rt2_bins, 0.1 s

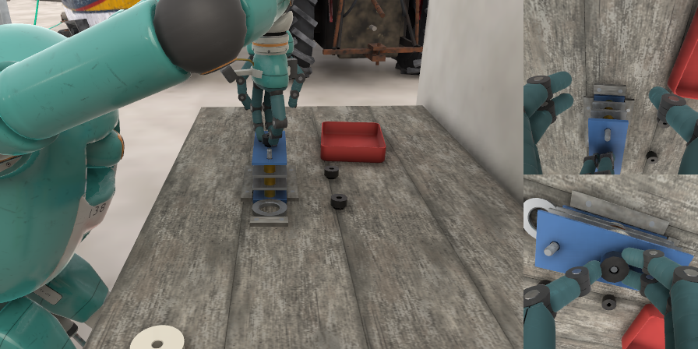R 451 9 96, -1 1 -100, -35 94 1, 16, tips 0 -16 143, 12 18 146, -12 17 145. L 446 156 118, -1 -1 -100, 100 3 -1, 73, tips 0 46 145, 12 -44 146, -12 -45 146. Base. Camera 475 -784 385, -5 91 -42, 100 4 -2

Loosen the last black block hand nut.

0 128 128 128 128 127 169 254 128 130 126 128 126 126 128 126 126 128 128 128 128 128 128 106 128 128 128 128 128 128 128 128 128 128 128 128
